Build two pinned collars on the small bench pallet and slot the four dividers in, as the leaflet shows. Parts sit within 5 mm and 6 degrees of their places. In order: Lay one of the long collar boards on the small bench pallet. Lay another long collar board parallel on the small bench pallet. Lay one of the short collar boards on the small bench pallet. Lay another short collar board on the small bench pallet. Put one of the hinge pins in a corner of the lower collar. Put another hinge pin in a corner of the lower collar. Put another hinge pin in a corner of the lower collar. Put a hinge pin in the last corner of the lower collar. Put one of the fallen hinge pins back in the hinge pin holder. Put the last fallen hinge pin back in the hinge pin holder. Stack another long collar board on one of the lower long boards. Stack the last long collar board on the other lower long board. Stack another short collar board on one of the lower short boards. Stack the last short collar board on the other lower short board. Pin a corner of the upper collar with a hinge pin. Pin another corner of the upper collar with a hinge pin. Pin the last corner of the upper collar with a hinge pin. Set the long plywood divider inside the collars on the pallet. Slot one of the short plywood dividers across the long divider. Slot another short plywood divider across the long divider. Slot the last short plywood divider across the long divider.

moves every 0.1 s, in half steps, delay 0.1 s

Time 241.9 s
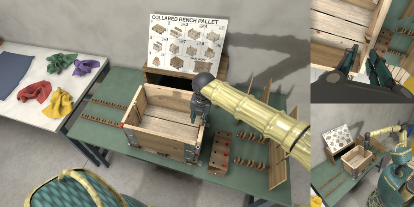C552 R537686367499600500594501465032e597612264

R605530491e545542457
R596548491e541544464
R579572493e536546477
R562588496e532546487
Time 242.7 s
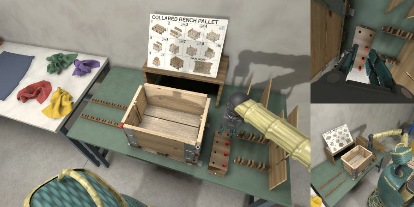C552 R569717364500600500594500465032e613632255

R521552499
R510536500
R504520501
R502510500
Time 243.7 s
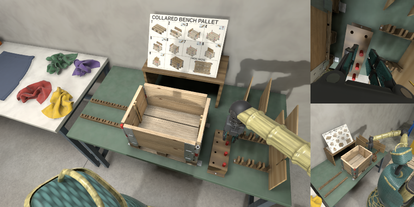C552 R573726364500600500594500465032e614635256

R500510502500498500496
R500520502
R500532502e506516508
R500538502
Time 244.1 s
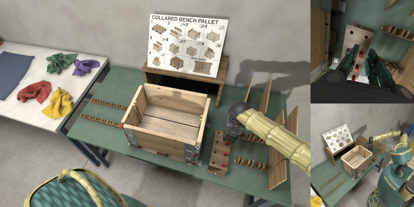C552 R573730364500600500594500466028e614637257

R502538500
R500528500
R498516500502500500500
R498508500
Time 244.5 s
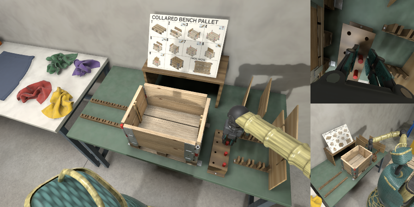C552 R573736364500600500594500466028e615639258

hold
hold
R498500502500500500482
hold
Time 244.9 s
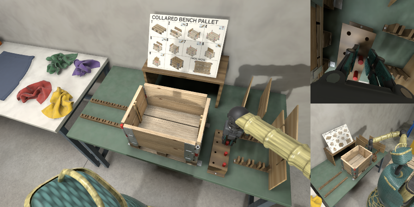C552 R573737364500600501594500466025e615639258

R500500500
hold
hold
R498498500500500500496
R498498500500500500505
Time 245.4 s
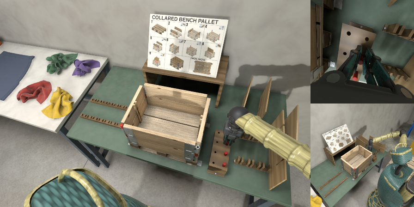C552 R573737364500600501594501466014e615639258

hold
R500500500
R500498502
R500488502
R498472500
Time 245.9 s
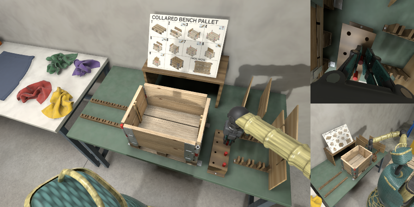C552 R573736364500600501594501466014e615639258

R498446500e497488485
R498422500e494482480
R497404503e489472483
R492396506e484464488
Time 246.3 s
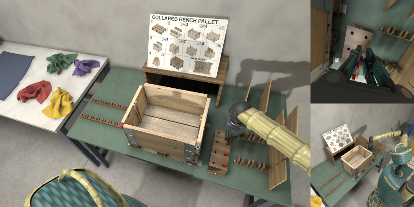C552 R573721364500600501594501466014e614635254

R480396516e477458503
R468402524e471456518
R460406530498500500500e469454528
R456406533e466454531
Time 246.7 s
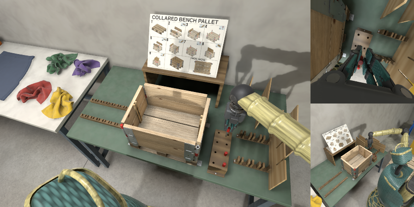C552 R566697370500600500594500466014e608625257

R454406533e462454532
R453408535e460456532
R451410536e459456536
R446418541e455458543
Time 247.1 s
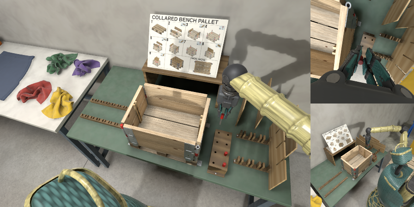C552 R557679376500600500594500466014e600615264

R434436549e451460555
R422456556e448466566
R417480561e447474572
R414494565e444480578
